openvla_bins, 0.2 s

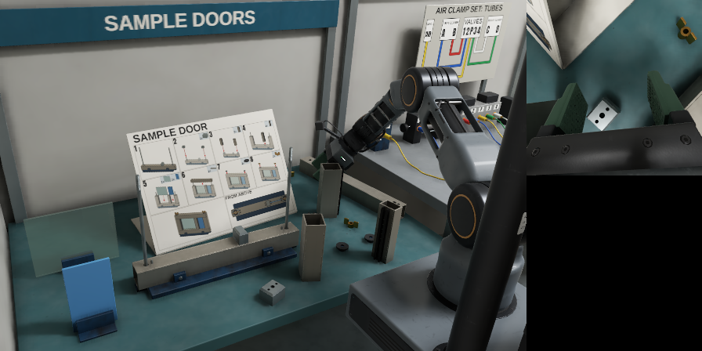R 166 -14 1414, -70 63 34, 4 -44 90, 72. Base. Camera 1453, 3 -90 -44

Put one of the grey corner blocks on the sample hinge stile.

134 127 122 129 89 109 195 128 128 128
